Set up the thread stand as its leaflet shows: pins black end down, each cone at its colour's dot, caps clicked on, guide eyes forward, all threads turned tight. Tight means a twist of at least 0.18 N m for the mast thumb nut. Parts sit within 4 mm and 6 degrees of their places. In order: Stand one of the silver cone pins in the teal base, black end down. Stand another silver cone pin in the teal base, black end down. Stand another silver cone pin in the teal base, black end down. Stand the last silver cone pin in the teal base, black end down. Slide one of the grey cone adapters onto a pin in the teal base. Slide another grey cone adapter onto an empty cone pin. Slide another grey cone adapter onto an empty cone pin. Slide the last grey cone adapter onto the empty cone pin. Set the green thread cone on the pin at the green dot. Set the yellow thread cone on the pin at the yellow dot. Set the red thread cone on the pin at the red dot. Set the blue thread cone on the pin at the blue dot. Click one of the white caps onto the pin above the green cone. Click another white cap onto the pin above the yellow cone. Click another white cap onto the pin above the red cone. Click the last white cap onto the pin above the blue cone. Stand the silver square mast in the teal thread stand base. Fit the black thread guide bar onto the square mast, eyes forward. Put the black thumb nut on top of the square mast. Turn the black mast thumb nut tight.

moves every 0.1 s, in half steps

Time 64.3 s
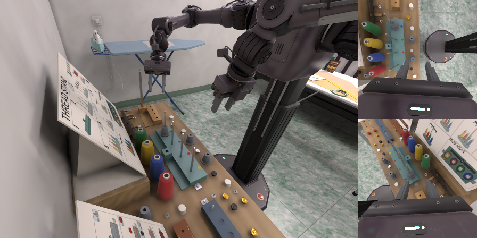C537 R481588414501574433400500498043e518528526 L539579368489595529593500537043e609488312

L504584458528510513500e542586461
L503586460528510511500e532582471
L503586462528510511500e521578480
L502586467526510510500e507570487
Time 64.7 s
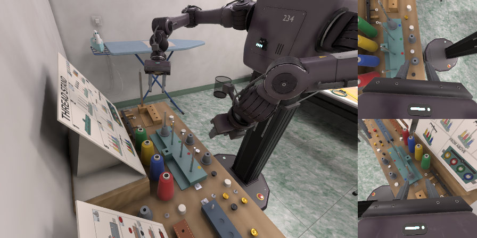C537 R482588414501574433400500498043e518528526 L539598359485585550595500530043e616506305

L502586474523508507500e488560497
L499578487519506507500e482560498
L496564501513504505500e477550503
L498544510509502504500e479534503
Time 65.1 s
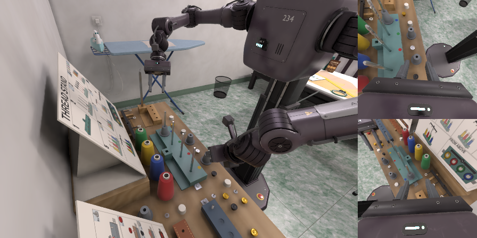C537 R481588414501575433400500498043e518528526 L539616355484576563597500525043e614518304

L499524512e485520503
L500512508502500500500
L499506506
hold
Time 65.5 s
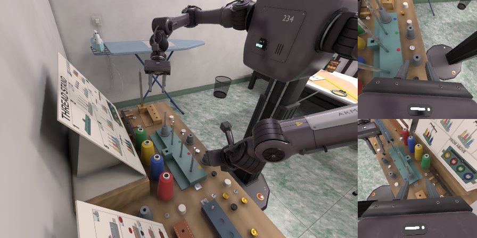C537 R482588414501574433400500498043e518528526 L538620357484574565597500525043e612521305

L501500502
hold
hold
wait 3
L500500500
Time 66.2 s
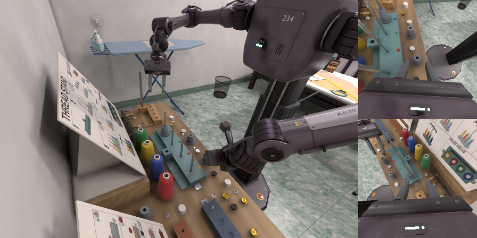C537 R481588414501574433400500498043e518528526 L538620357484574565597500525043e612521305

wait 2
L502498500
hold
L501500502
L500510510
L497522522500502500500
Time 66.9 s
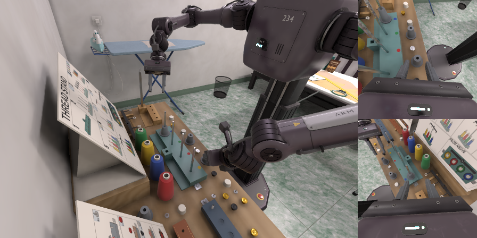C537 R482588414501574433400500498043e518528526 L537621358484574565597500525043e611522305

L496528526
L495528528
L497524522
L498518518
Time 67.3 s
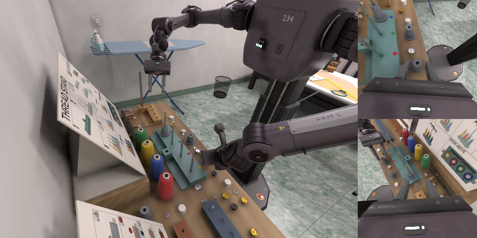C537 R481588414501574433400500498043e518528526 L536627364484574565597500524043e607526307

L500508510501500502500
hold
hold
hold
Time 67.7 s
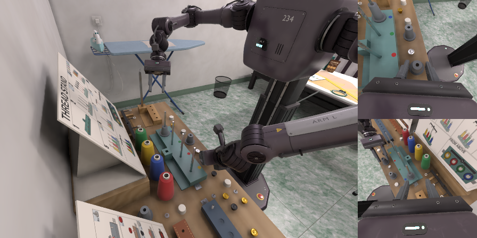C537 R482588414501574433400500498043e518528526 L536629365484574566597500524043e606527307

L502500500500500500460
L502500500500500500460
L502498500500500500460
L502498500500500500463
hold
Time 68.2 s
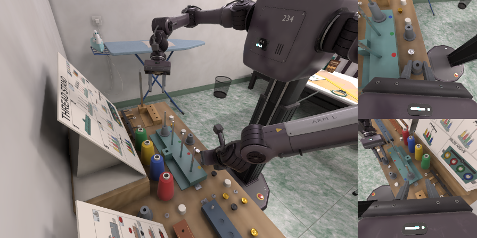C537 R481588414501574433400500498043e518528526 L536629365484574566597500524028e606527307

hold
L502496500
L502480500
L500460498500498500500
L497440495500496500500
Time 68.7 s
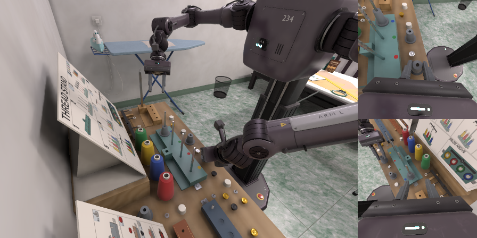C537 R481588414501574433400500498043e518528526 L535623364483574565597500525028e608525306

L494426490500492500500
L486416482500490500500e523462491
L477412476500488500500e520462494
L472412471500486500500e520468494
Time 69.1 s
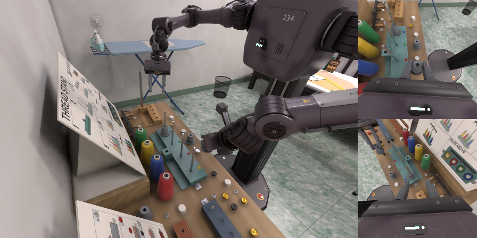C537 R482588414501574433400500498043e518528526 L531604360477574563594500533028e614517304

L469414466500484500500e517470498
L467418465500484500500
L467422465500486500500
L471434466502490500500
